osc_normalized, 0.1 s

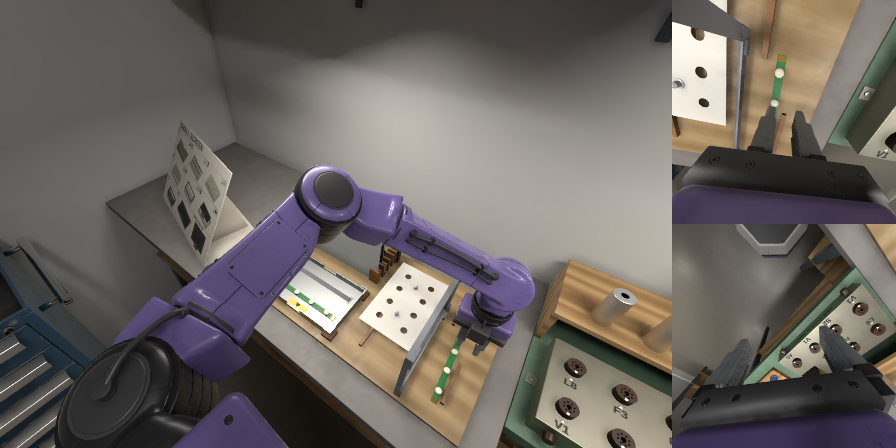R 400 -280 242, 0 0 -100, 57 82 0, 94. L 536 57 73, 0 0 -100, 13 -99 0, 25. Base. Camera 112 56 699, 55 50 -67, 67 -74 0

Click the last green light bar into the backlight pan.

[0.000, 0.000, 0.000, 0.000, 0.000, 0.000, -1.00, 0.001, 0.005, -0.023, 0.000, 0.000, 0.000, 0.46, 0.000, 0.000, 0.000]
